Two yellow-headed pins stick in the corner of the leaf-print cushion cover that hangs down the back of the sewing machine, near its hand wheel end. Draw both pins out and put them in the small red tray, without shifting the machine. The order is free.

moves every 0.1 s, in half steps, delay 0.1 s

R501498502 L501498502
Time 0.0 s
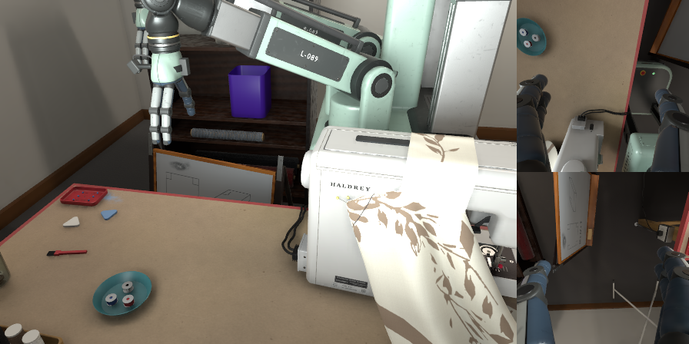C530 R417570561500600500476500403126t500425646i512574647m488574647e441517561 L457577438500600500524500597126t500575645i512426647m488426647e479526446

R501492502 L501492502
R501480502e500482500 L500480500e500482500
R500464500e500466500 L500464500e500466500
R500454500e500456500 L500454500e500456500
R500460500e500460500 L501458502e500460500
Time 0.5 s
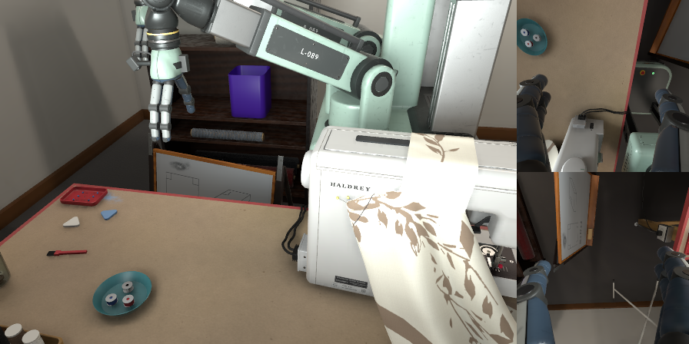C530 R417568561500600500476500403126t500425646i512574647m488574647e441515561 L457575438500600500524500597126t500575645i512426647m488426647e479524446

R500474500
hold
hold
hold
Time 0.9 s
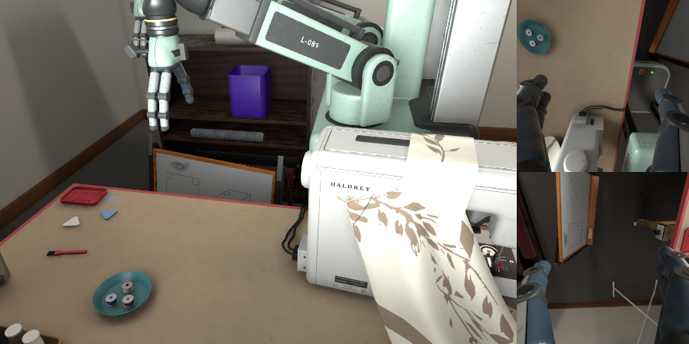C530 R417563561500600500476500403126t500425646i512574647m488574647e441510561 L457569438500600500524500597126t500575645i512426647m488426647e479519446

hold
hold
R501498502
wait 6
R502498496t500501500i500499500m500499500 L501498497
R512500478495500496500t500512500i500488500m500488500 L509500480498496501500
R525504453490500492500 L519504459499490503500
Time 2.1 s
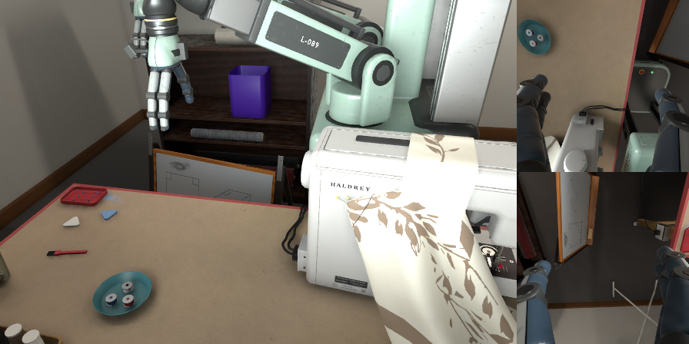C530 R417563561500600500476500403126t500425646i512573647m488573647e441510561 L457569438500600500524500597126t500575645i512426647m488426647e479519446

R536506433487500491500t500511499i500489499m500489499 L529508441501486502500
R544508420486500492500t500507499i500490499m500490499 L533510429502482499500
R549508412484500493500t500506500i500489500m500489500 L536512423503482498500
R551508409482500495500t500506500i500488500m500488500 L540512418502480496500
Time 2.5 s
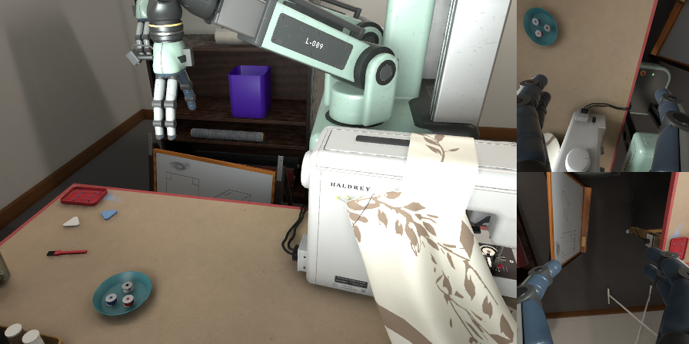C530 R423564550504600493476495403100t500440645i512557646m488557646e443511556 L462571429499600501516500599126t500575645i512426647m488426647e482520440

R554510402480500494500t500506500i500488500m500488500 L544512416502480496500
R556510398478502495500t500507500i500488500m500488500 L546514412502478496500
R558512393476502492500t500508500i500488500m500488500 L549514410502478496500
R558512390476502489500t500509500i500488500m500488500 L552516406503478493500
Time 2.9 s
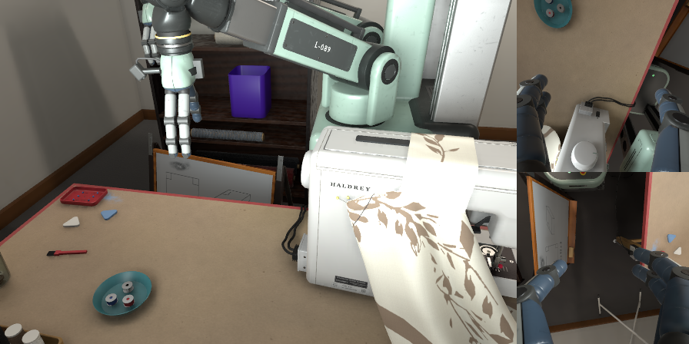C530 R431565534507598483475485404079t500447646i512543647m488543647e450513548 L468573415501600503505497600126t500575645i512426647m488426647e486522428

R559512387474500485500t500509500i500488500m500488500 L556518405503476493500
R562512385475500483500t500509500i500488500m500488500 L559520406503476493500
R563512382474500481500t500509500i500488500m500488500 L563522406504476495500
R564512380474500478500t500511500i500488500m500488500 L568522405504476495500
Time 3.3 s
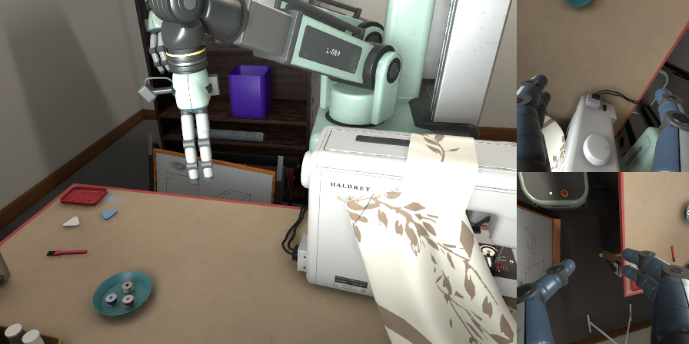C530 R441568515514594470473474407054t500458646i512529647m488529647e455517539 L477576400504600505492495600126t500575645i512426647m488426647e491524415

R562514378475500476500t500512500i500489500m500489500 L572524407503474493500
R561514376476498473500t500512500i500495500m500495500 L577526409503474493500
R560516374476496470500t500512500i500496500m500496500 L582526413503474493500
R560516374478494469500t500513500 L587528417504474495500
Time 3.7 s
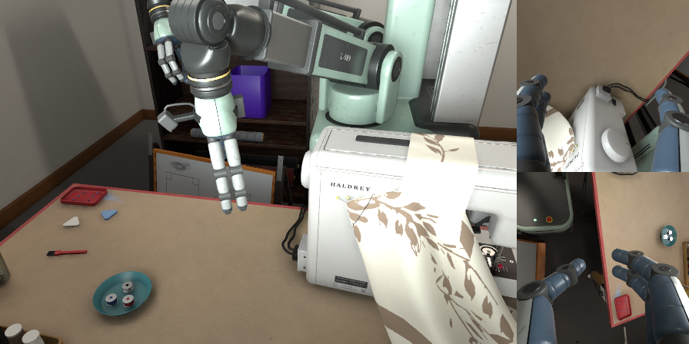C530 R451570495526587458470466411030t500471646i512519647m488519647e458523529 L489581385506599508478493597126t500575645i512426647m488426647e498527400

R562516373480492468500t500507498i500492498m500492498 L590528422504474495500
R562516373481490467500t500504500i500499500m500499500 L593528427504474495500
R559516373481490467500t500509497i500493498m500493498 L597528432502474496500
R558516374481490467500t500518493i500488495m500488495 L598528438501474494500
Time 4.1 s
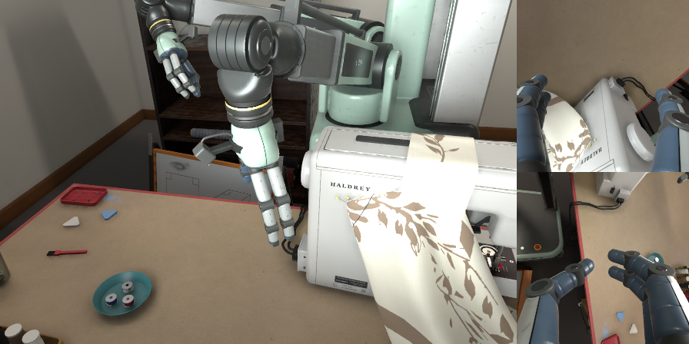C530 R461572474543576451467462413017t500481645i512514646m488514646e458530515 L503586372507599512464491593126t500575645i512426647m488426647e509531388

R557516377481492470500t500500501i500502501m500502501 L601526446501474494500
R555516378481494474500i500506502m500506502 L603526454503476493500
R555516380481496477500 L604524463504476495500
R554516383480498480500 L605520467504476495500
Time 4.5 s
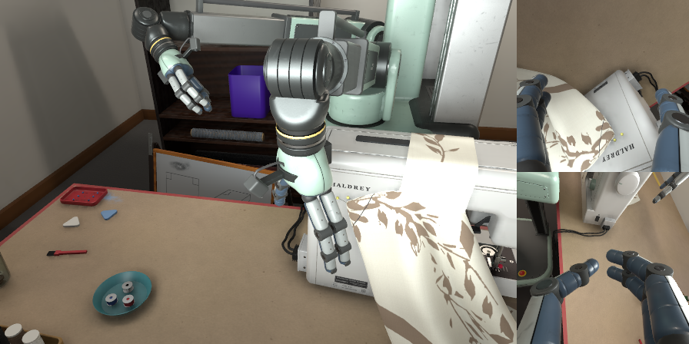C530 R470575454556563446465459416012t500485645i512514646m488514646e458539500 L519590363507599515451491587126t500575645i512426647m488426647e521535378

R553516386480500480500 L603518475502478496500
R551516390480500480500 L600518479502478496500
R549516394481500481500 L599516485502478496500
R546516397481500481500 L597514489502478496500
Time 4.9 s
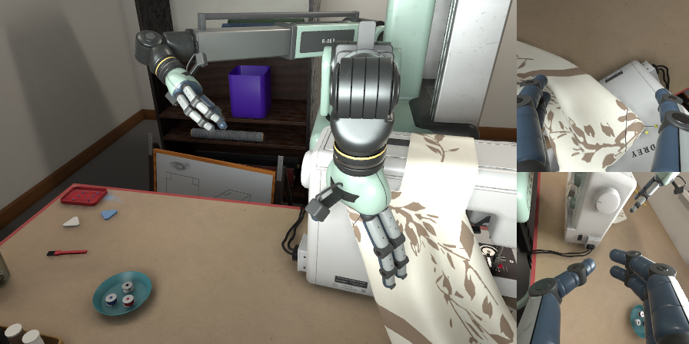C530 R478577437563552442461455419017t500482646i512516647m488516647e461548486 L533593359507598517442490581126t500575645i512426647m488426647e535538373

R542514402482500483500 L593512491501480494500
R541514408482500483500 L588512494501482494500
R540512413483500485500 L582510495502484496500
R535510421486500485500 L576508497502484496500
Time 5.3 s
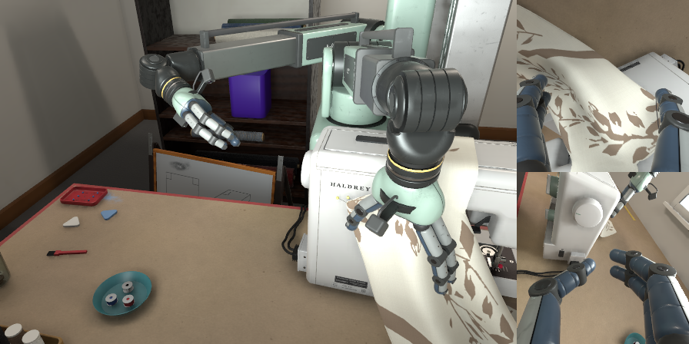C530 R485580421567539437457452424017t500482646i512516647m488516647e464556474 L548596357507598519432490573126t500575645i512426647m488426647e547540370

R524506445 L554506499
hold
hold
hold
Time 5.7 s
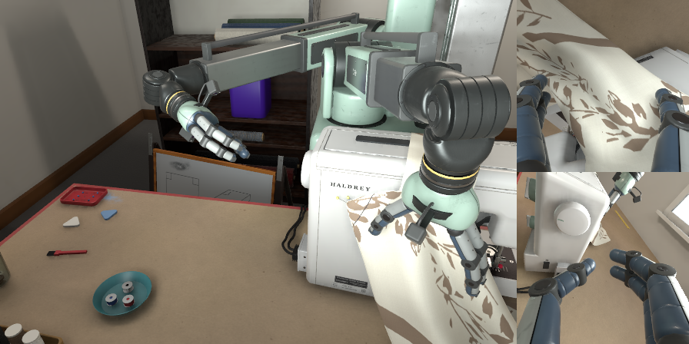C530 R490581411570531436454450426017t500482646i512516647m488516647e466561466 L558597356507598521428490568126t500575645i512426647m488426647e555542369

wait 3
L498494501
R498496504 L498494504
hold
hold
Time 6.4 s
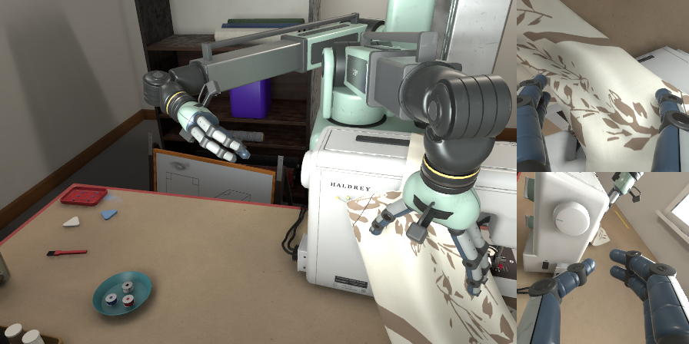C530 R490581410570531435454450427017t500482646i512516647m488516647e467562466 L559597356507598521427491568126t500575645i512426647m488426647e555542369

hold
R499498503
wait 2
L500496504
L501496509
L501496513
L502498515
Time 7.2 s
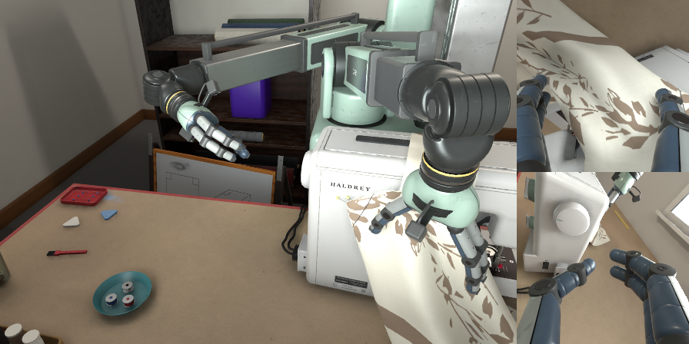C530 R490581410570531435454450427017t500482646i512516647m488516647e467561466 L559597357507598521427491568126t500575645i512426647m488426647e555541369

L503498517
L503498517
L503498517
L504496514
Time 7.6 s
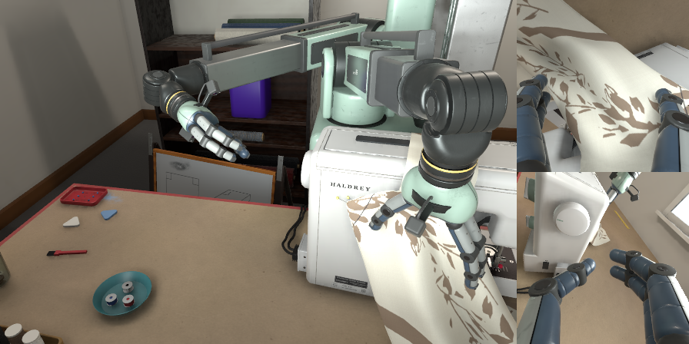C530 R490581410570531435454450427017t500482646i512516647m488516647e467561466 L559597359507598521427491568126t500575645i512426647m488426647e556542371

L503496512
L502496511
L502498511
hold
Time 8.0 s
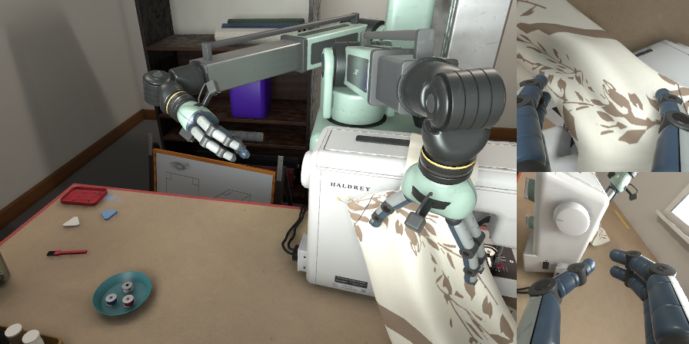C530 R490581410570531435454450427017t500482646i512516647m488516647e467561466 L560597361507598521427491568126t500575645i512426647m488426647e556542373

L502498506
L502498506
hold
L502498506
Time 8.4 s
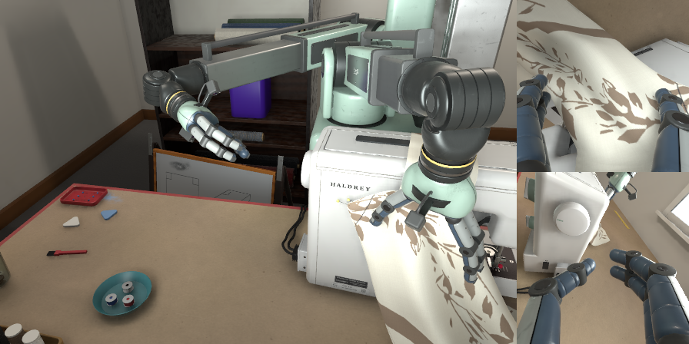C530 R490581410570531435454450427017t500482646i512516647m488516647e467561466 L560597362507598521427491568126t500575645i512426647m488426647e556542374

hold
L500496507
hold
hold
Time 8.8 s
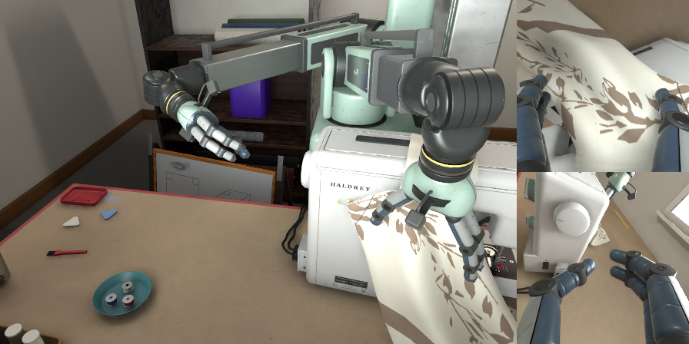C530 R490581410570531435454450427017t500482646i512516647m488516647e467561466 L560597362507598521427491568126t500575645i512426647m488426647e557542374

L500498504
L502498506
hold
hold
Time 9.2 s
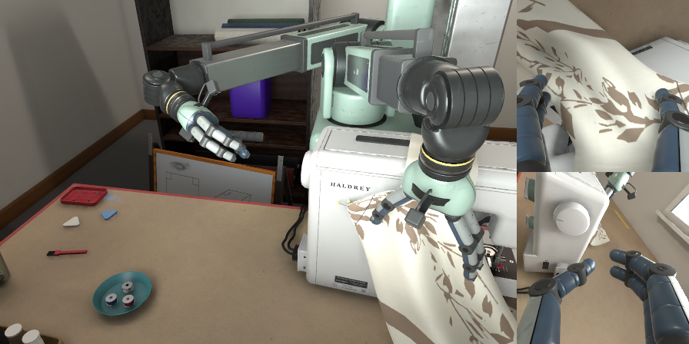C530 R490581410570531435454450427017t500482646i512516647m488516647e467561466 L560597363507598521427491568126t500575646i512426647m488426647e557542375

hold
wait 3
L500498504
hold
L495498508
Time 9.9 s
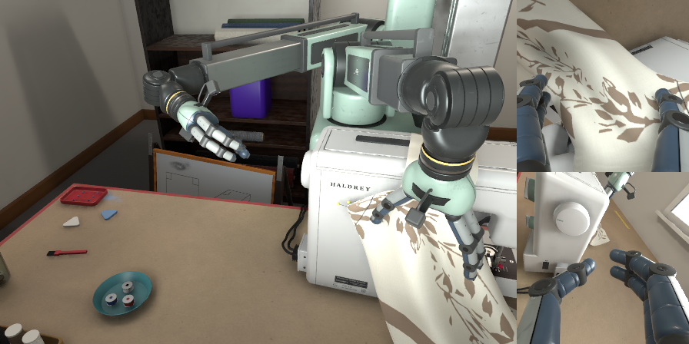C530 R490581410570531435454450427017t500482646i512516647m488516647e467561466 L560597363507598521427491568126t500575646i512426647m488426647e557542375

L488496507
L479496511t500501500
L471496514500500500500
L466498517t500502499
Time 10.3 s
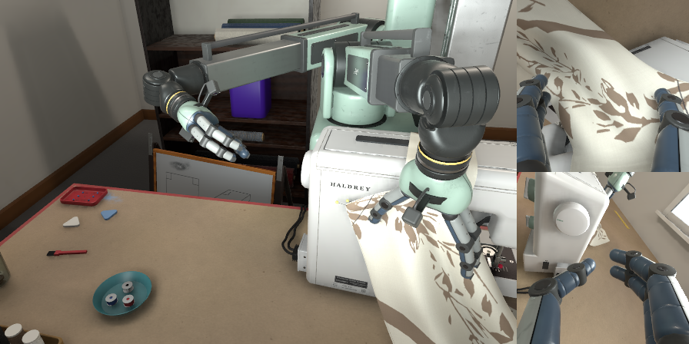C530 R490581410570531435454450427017t500482646i512516647m488516647e467561466 L559597364507598521427491568126t500574646i512426647m488426647e556542376

L461498517
L458498519
L455498522t500503498
L453498520
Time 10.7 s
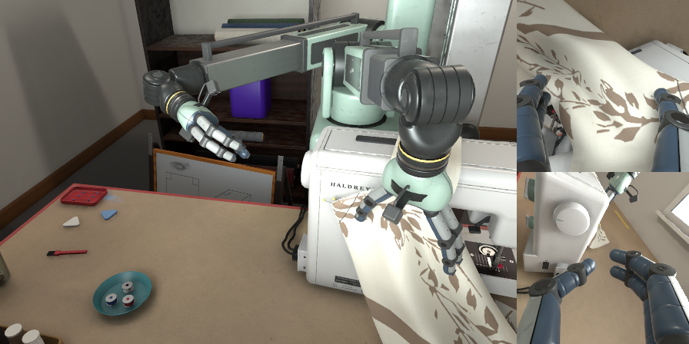C530 R490581410570531435454450427017t500482646i512516647m488516647e467561466 L554597366507597521427491568126t500573646i512426647m488426647e551542378

L452498521t500504498
L453496520
L455496522t500505499
L456496521
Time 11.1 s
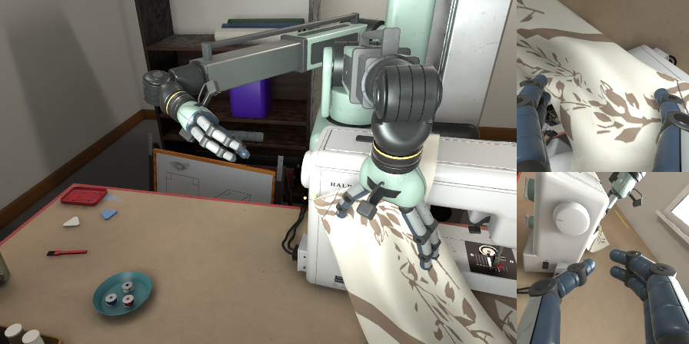C530 R490581410570531435454450427017t500482646i512516647m488516647e467561466 L546597369507597521427491568126t500574646i512426647m488426647e545542381

L458498519
L462498519t500505498
L467498516
L475498513
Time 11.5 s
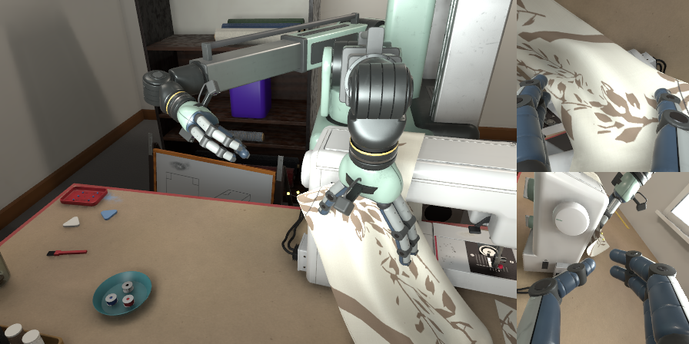C530 R490581410570531435454450427017t500482646i512516647m488516647e467561466 L540597371507598521427491567126t500575646i512426647m488426647e540542383

L485498510
Lt500504498
L496498505
Lt500504498
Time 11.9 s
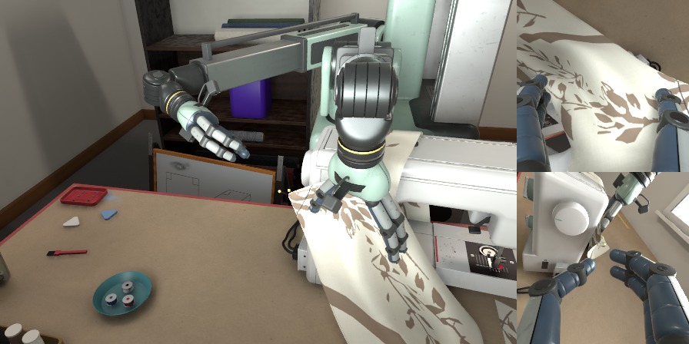C530 R490581410570531435454450427017t500482646i512516647m488516647e467561466 L537597372507597521427491567126t500576646i512426647m488426647e538542384

Lt500503498
hold
R504500500
R514504489
R527510476 Lt500502499
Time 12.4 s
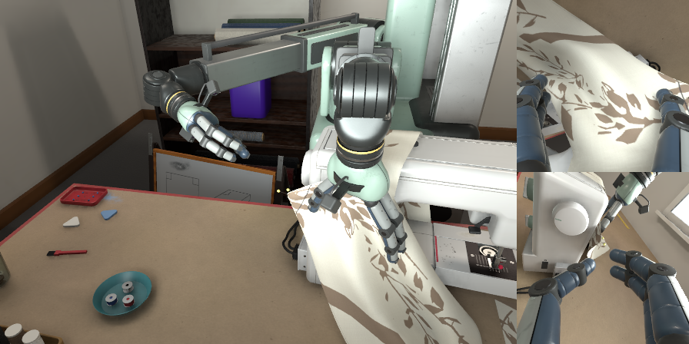C530 R490581410570531435454450427017t500482646i512516647m488516647e467561466 L537597372507597521427491567126t500576645i512426647m488426647e538542384

R539514464501498502500
R544518458502498503500
R547520454
R548520453502498503500
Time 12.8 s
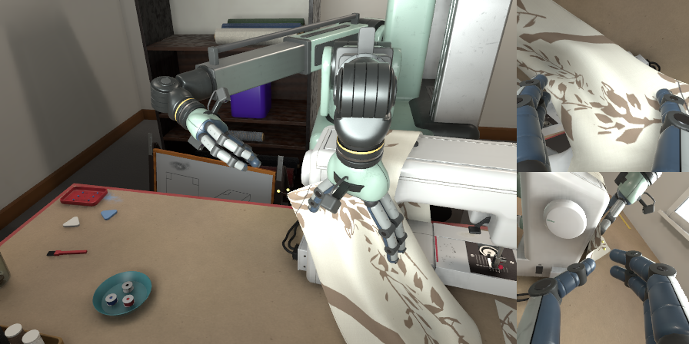C530 R496584404570532436455450426017t500482646i512516647m488516647e471563461 L537597372507597521427491567126t500576645i512426647m488426647e538542384

R545518455 Lt500502499
R538516462
R524510478501500502500 Lt500501500
R512504490
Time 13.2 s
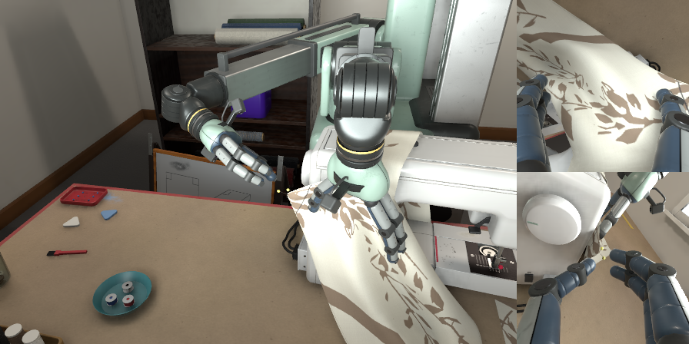C530 R503587397570534437456450425017t500482646i512516647m488516647e477565454 L537597372507597521427491567126t500576645i512426647m488426647e538542384

hold
hold
hold
R507504493
R516512485
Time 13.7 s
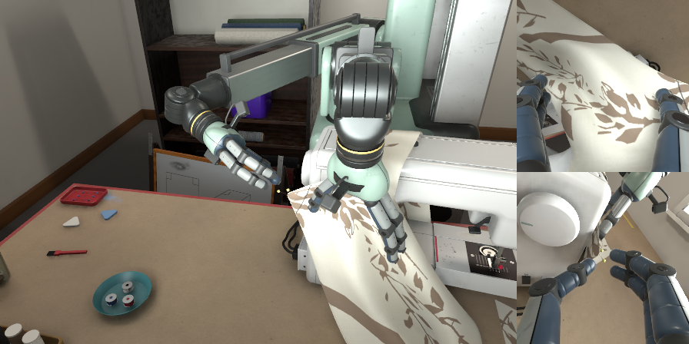C530 R504587396570534437457450425017t500482646i512516647m488516647e479565453 L537597372507597521427491567126t500576645i512426647m488426647e538542384

R520514480
R520512483
R519508493
R517506504 Lt500501500
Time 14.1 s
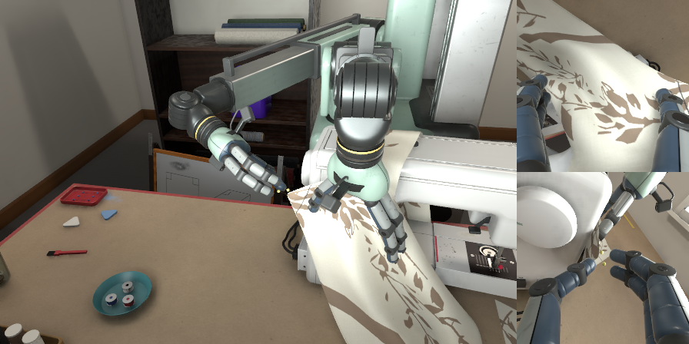C530 R506590393570534437457450425017t500482646i512516647m488516647e481567451 L537597372507597521427491567126t500576645i512426647m488426647e538542384

R513502513
R509500518
hold
Lt500500499
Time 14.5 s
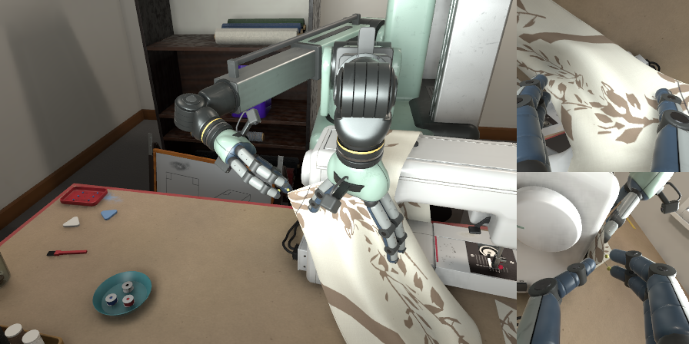C530 R509591394570534437457450425017t500482646i512516647m488516647e483568451 L537597372507597521427491567126t500575646i512426647m488426647e538542384

hold
hold
hold
R498496497t500506500i500495500m500495500
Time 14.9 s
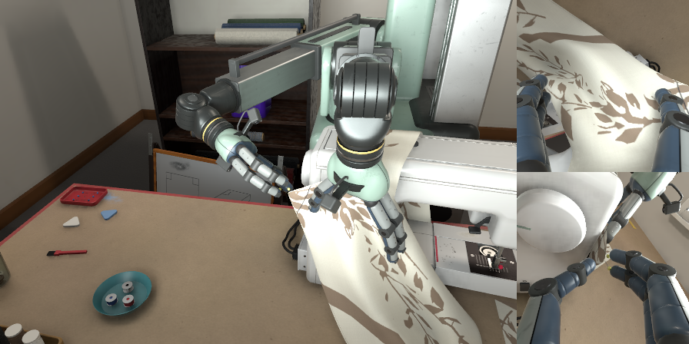C530 R509591395570534437457450425017t500482646i512516647m488516647e483568452 L537597372507597521427491567126t500575645i512426647m488426647e538542384

R495492492 Lt500501500
R495492489t500506500i500495500m500495500
R495492489t500506500i500495500m500495500
R496494493t500506500i500495500m500495500 Lt500501500
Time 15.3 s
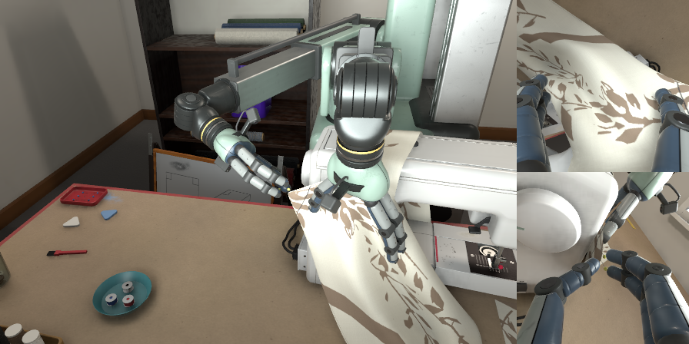C530 R509590394570534437457450425007t500488646i512512647m488512647e483568451 L537597372507597521427491567126t500575645i512426647m488426647e538542384

Rt500506500i500495500m500495500
Ri500495500m500495500
Rt500501499i500500499m500499499
hold
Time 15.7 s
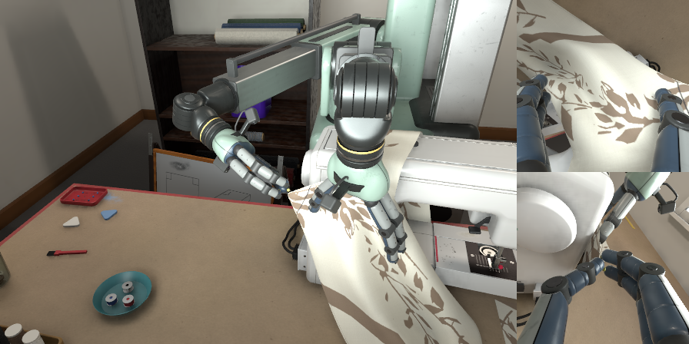C530 R508590393570534437457450425000t500493646i512506647m488508648e482567450 L537597372507597521427491567126t500575646i512426647m488426647e538542384

hold
Ri500501500
Lt500502499
Rt500502499i500499500m500498499
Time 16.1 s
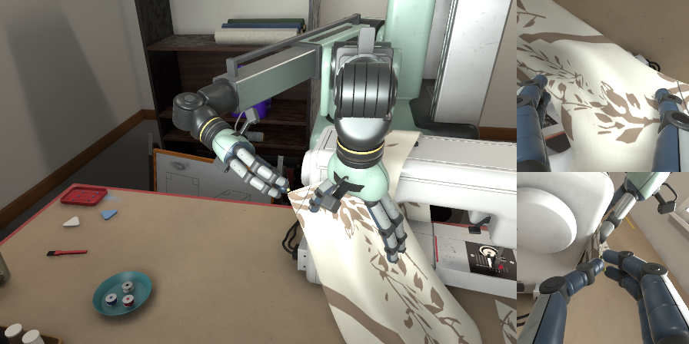C530 R508590393570534437457450425000t500492646i512508646m488509647e482567450 L537597372507597521427491567126t500575646i512426647m488426647e538542384

Rt500504498i500498499m500496498
Ri500497499
hold
Rm500497499
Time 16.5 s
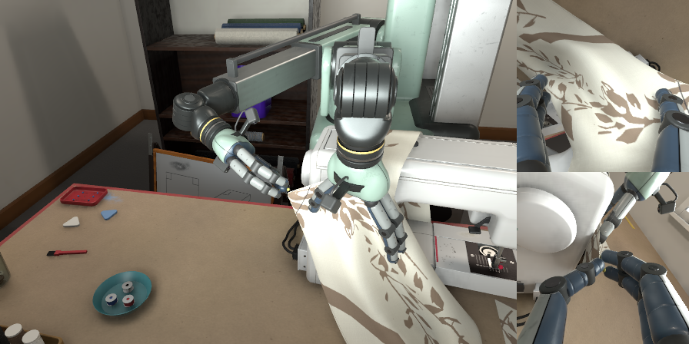C530 R508590393570534437457450425000t500493645i512506645m488508646e482567450 L537597372507597521427491567126t500575645i512426647m488426647e538542384

R497496502
R495494503 Lt500501499
R492494505
R490492506
